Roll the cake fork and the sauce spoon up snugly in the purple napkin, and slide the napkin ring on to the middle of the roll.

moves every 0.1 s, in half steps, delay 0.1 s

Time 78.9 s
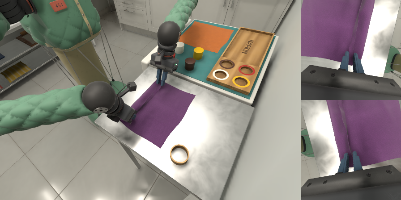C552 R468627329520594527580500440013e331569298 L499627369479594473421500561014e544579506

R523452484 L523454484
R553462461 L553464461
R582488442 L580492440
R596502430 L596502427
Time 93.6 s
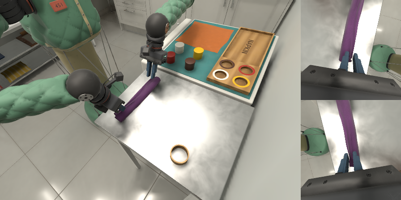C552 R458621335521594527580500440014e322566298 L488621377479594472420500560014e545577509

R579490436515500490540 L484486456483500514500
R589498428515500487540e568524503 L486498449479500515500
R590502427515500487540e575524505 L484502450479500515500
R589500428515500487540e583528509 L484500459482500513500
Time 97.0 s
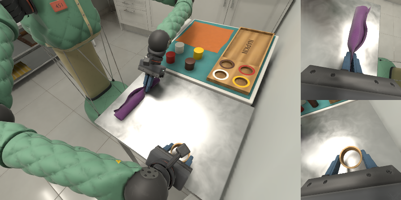C552 R511623290543571556579501438060e369580306 L481629362465582454420500561006e541591507

R419450537537560547500e421460475
R414470541541566552500e422468479
R414482541543570555500
R413486542545572559500
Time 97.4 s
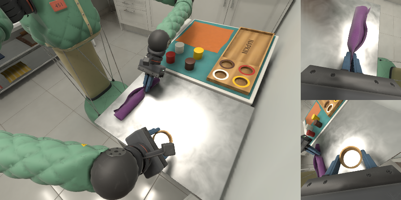C552 R496613297543571556541539418060e349571300 L481629362465582454420500561006e541591507

R414488541546572561500
R417494538546574561500
R420500536546576561500 L500496503497500503500
R423502533545574559500e438476500 L501488502494500505500
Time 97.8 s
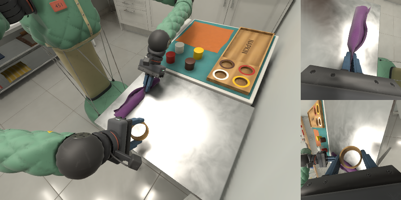C552 R478612305543571556473569433060e329565298 L481629362465582454420500561006e541591507

R426504530546572558500e442474502 L501480502488500507500
R428504529545572559500 L500470503482500513490
R429506531543572558500 L500468503480500514500
R429504531543572558500 L500470503482500513500
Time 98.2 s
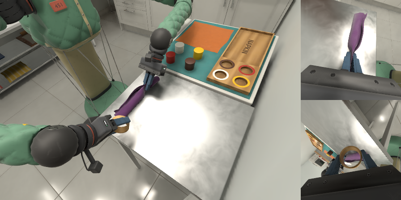C552 R461613312543571556419558488060e313558298 L481626362460576448420500561006e541593511

R435514528542568556500 L498476501486500512500
R457524526538560549500 L498484501491500508500
R477538522531550540500 L501492502
R497542518520534527500
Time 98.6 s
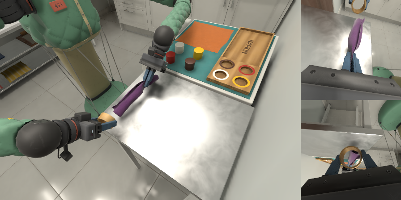C552 R448617318543570556413517546060e301555301 L481621362455567441420500561005e540596516

R505530512511518517500e529504494 L500496503498500501500
R504510507 L500496503
hold
hold
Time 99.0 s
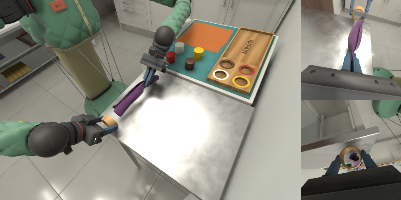C552 R448624320542571557420499560060e302555300 L481621362454566440420500561005e540597516

hold
hold
R500498503
hold
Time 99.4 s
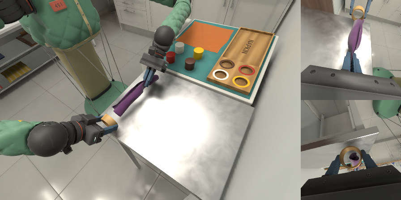C552 R448623320543571557420500560060e302555300 L481621362454566440420500561005e540597516

hold
hold
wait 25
R497492515488516510500 L500494503
R494488531477530519500 L500490503
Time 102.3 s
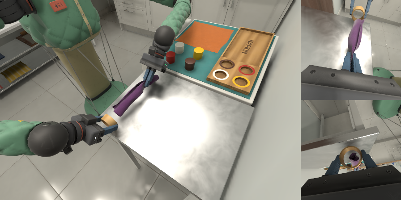C552 R448624320543572555421499562060e302555300 L481621362454566440420500561005e540597516

R494484536476530518500
R499486533479524512500 L500494503
R508492525488514507500
R514500520
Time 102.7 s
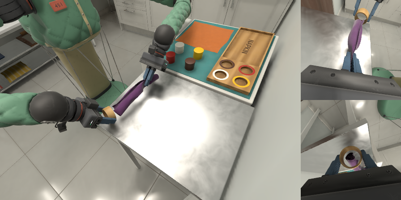C552 R448621327543584533435503576060e300547300 L481620362454566440420500561005e540596516

R519508510
R519510505503498497500
R519506510511486491500
R518502519518474485500
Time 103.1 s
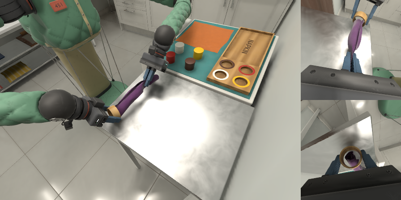C552 R452623329543583535434502576060e305547300 L481620362454566440420500561005e540596516

R519498523523472484500
R521494525520476483500
R520490527512484490500
R519490529505494496500
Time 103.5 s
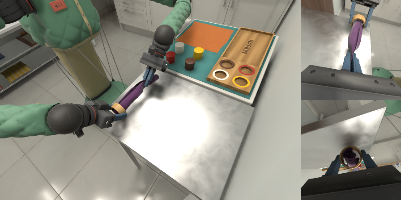C552 R456623333543571555421500562060e308554299 L481620362454566440420500561005e540596516

R512492521
hold
R498496501
hold
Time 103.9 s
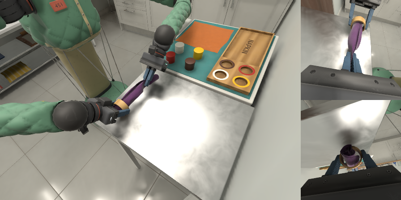C552 R458623336543570556421500561060e311555299 L481620362454566440420500561005e540596516

hold
hold
hold
hold
R515488518e530494496
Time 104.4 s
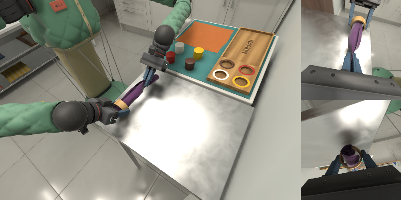C552 R458623336543571556421500561060e311555299 L481620362454566440420500561005e540596516

R533480533
R542484543 L500500503502500499500
R541496546 L500506503505500496500
R540504547 L500512503509500492500
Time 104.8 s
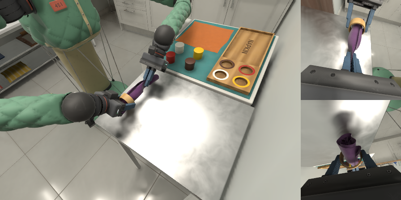C552 R465620343543571556421500561060e317553298 L481621362455567441420500561005e540596516

R540512547 L500518503514500488500
R537516547 L498522501515500487500
R533516543 L500522503517500486500
R520512527 L498516504515500490500
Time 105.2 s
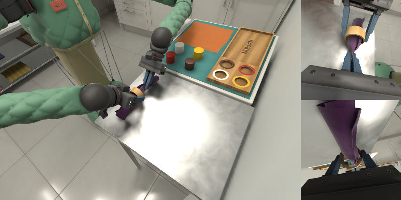C552 R474624353543571556420500561060e328554297 L481626362461576448420500561005e541593511

R507508512 L498510504509500492500
L498506504505500496500
hold
hold
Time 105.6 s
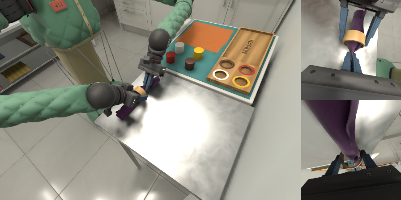C552 R476626355543570556421500561060e332555297 L481628362464581453420500561005e541591507

hold
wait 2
R500496503500500500525 L498496501500500500531
hold
hold
